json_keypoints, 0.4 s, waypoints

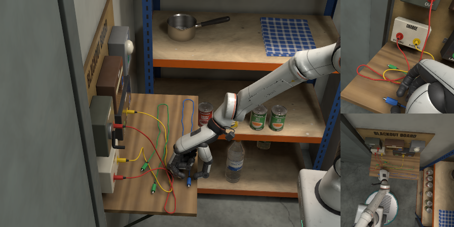R 559 -2 7, -3 34 -94, 100 5 -1, 10, tips 24 44 155, 25 90 156, 9 62 105, -14 57 94, -30 55 84. Base. Camera 492 1005 1160, 10 -75 -65, -99 -14 1
{"arm": {"points": [562.0, -43.8, 119.8, 543.6, -3.2, 7.4, 573.9, -1.6, 7.1], "thumb": [24.0, 44.0, 154.7], "index": [24.8, 89.7, 156.4], "middle": [8.9, 61.6, 105.3], "ring": [-13.8, 56.9, 93.6], "little": [-29.9, 55.2, 84.2]}, "base": [0.0, 0.0, 0.000]}

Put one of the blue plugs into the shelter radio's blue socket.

{"arm": {"points": [561.6, -40.5, 117.1, 543.3, 0.2, 4.6, 573.8, 1.9, 4.4], "thumb": [23.8, 43.2, 154.8], "index": [24.7, 89.1, 156.2], "middle": [8.8, 61.8, 105.7], "ring": [-13.9, 56.9, 93.6], "little": [-29.5, 55.2, 84.2]}, "base": [-0.1, 0.0, 0.000]}
